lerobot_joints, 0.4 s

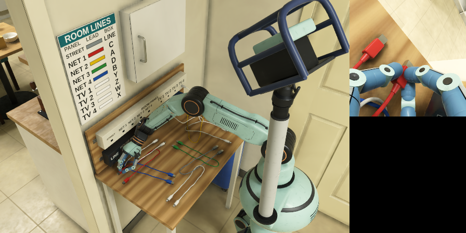R joints -11 63 70 -110 -50 118, 610 309 46, 8 76 -64, 92 19 34, 7, tips 0 -16 146, 4 2 144, -12 8 146. Torso joints 301. Base. Camera -186 913 1200, 46 -61 -64, -80 -60 -1
{"j1.pos": -10.8, "j2.pos": 63.4, "j3.pos": 70.0, "j4.pos": -110.1, "j5.pos": -50.2, "j6.pos": 117.7, "grip.pos": 5, "thumb_x.pos": 0.0, "thumb_y.pos": -15.7, "thumb_z.pos": 145.8, "index_x.pos": 3.5, "index_y.pos": 1.8, "index_z.pos": 144.4, "middle_x.pos": -12.1, "middle_y.pos": 7.8, "middle_z.pos": 145.6, "t1.pos": 300.8, "forward.pos": 0.0, "left.pos": 0.0, "turn_left.pos": 0.0}

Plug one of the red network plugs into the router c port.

{"j1.pos": -8.7, "j2.pos": 55.6, "j3.pos": 83.9, "j4.pos": -97.3, "j5.pos": -44.3, "j6.pos": 109.9, "grip.pos": 0, "thumb_x.pos": 0.0, "thumb_y.pos": -6.7, "thumb_z.pos": 141.8, "index_x.pos": -2.5, "index_y.pos": -1.2, "index_z.pos": 141.4, "middle_x.pos": -2.1, "middle_y.pos": -0.2, "middle_z.pos": 139.6, "t1.pos": 300.9, "forward.pos": 0.1, "left.pos": 0.0, "turn_left.pos": 0.0}
